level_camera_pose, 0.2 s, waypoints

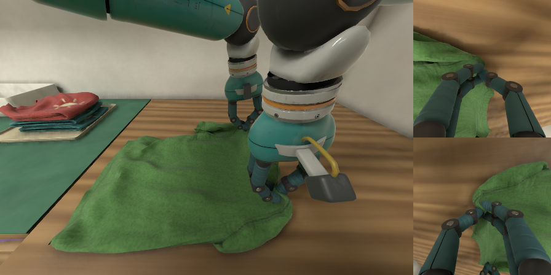R 117 201 136, 20 98 3, -98 20 1, 0, tips 0 -6 146, 12 6 147, -12 7 148. L 114 201 349, 23 96 12, 97 -24 -1, 0, tips 0 3 144, 12 -5 146, -12 -2 146. Base. Head 0 36. Camera 258, 0 58 81, 100 0 0
R529550284520598503402520501000t500500500i500500500m500500500 L529550337523596512597476499000t500500500i500500500m500500500 B500500500 E500500

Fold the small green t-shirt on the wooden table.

R527545284519598503402519499000t500530481i500479488m500474486 L524545337524596512597476499000t500476484i500519489m500518490
